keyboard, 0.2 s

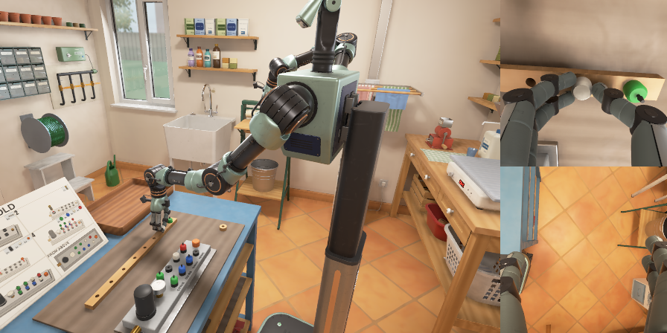R 63 302 1422, -29 90 32, 15 -29 94, 126, tips 0 -75 146, 12 74 147, -12 74 147. L -345 704 998, 0 100 0, 27 0 96, 17, tips 0 17 146, 12 -16 147, -12 -17 147. Base. Camera 745, 1 39 92, 100 -3 0

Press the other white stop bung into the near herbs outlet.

L> x16 thumb 0 1 0 index 0 -1 0 middle 0 1 0
